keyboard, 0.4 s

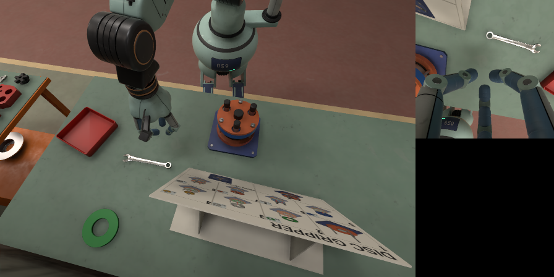R -133 442 272, 0 100 0, -90 0 44, 19, tips 0 -20 146, 14 8 146, -14 8 146. Base. Camera 614, -2 88 48, 100 2 0

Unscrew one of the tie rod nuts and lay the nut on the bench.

> d43 f1 w17 e22 x14 thumb 0 2 3 index 10 6 6 middle -10 5 6
